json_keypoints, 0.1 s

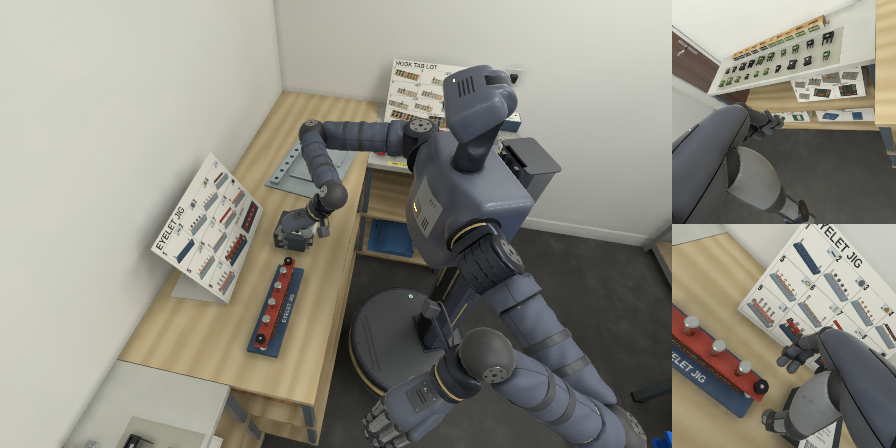R 467 -52 192, 1 0 -100, 98 -22 1, 51, tips 15 14 124, 23 80 125, 6 79 125, -10 40 66, -22 39 60. L 328 442 316, 0 0 -100, -97 -26 0, 96, tips 15 12 123, 21 -106 124, 4 -106 125, -13 -107 122, -28 -104 102. Base. Camera 475 560 990, -13 -64 -76, -98 17 2
{"right": {"points": [465.6, -52.9, 311.7, 432.4, -44.5, 191.4, 501.2, -60.2, 192.0], "thumb": [14.6, 13.9, 124.5], "index": [23.3, 79.5, 125.0], "middle": [6.2, 79.5, 125.2], "ring": [-10.0, 40.4, 65.7], "little": [-21.7, 39.0, 59.7]}, "left": {"points": [327.8, 442.0, 436.3, 271.6, 427.2, 316.4, 383.7, 456.9, 316.2], "thumb": [15.1, 12.0, 123.1], "index": [21.1, -105.7, 124.2], "middle": [4.0, -106.2, 125.3], "ring": [-12.6, -106.9, 121.5], "little": [-28.2, -104.4, 102.2]}, "base": [0.0, 0.0, 0.000]}

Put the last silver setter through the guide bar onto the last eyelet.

{"right": {"points": [439.9, -64.6, 327.8, 405.9, -56.6, 207.7, 474.6, -72.4, 207.9], "thumb": [14.7, 14.0, 124.5], "index": [23.3, 79.3, 125.4], "middle": [6.1, 80.0, 125.1], "ring": [-10.0, 40.4, 65.0], "little": [-21.5, 39.0, 59.7]}, "left": {"points": [327.6, 441.9, 436.0, 271.3, 427.1, 316.1, 383.5, 456.9, 315.9]}}
